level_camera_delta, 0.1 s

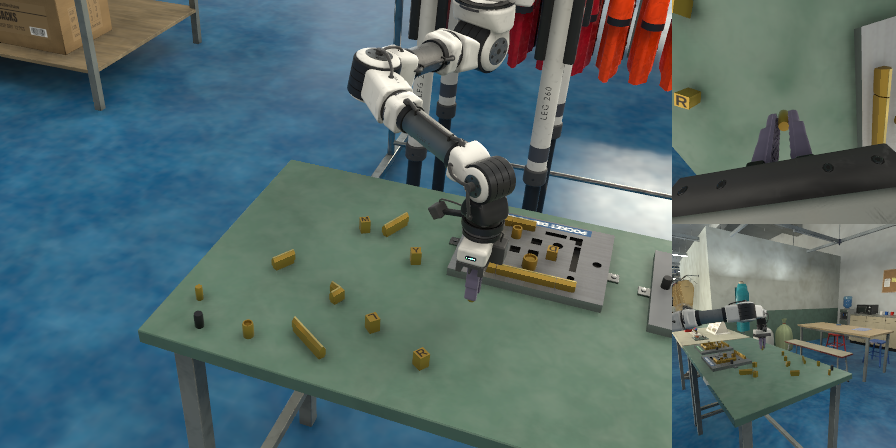R 246 852 1022, 0 100 0, 41 0 91, 13. Base. Camera 927, 1 57 82, 100 -1 0

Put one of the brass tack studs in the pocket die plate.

R549482524501499500488 B500500500
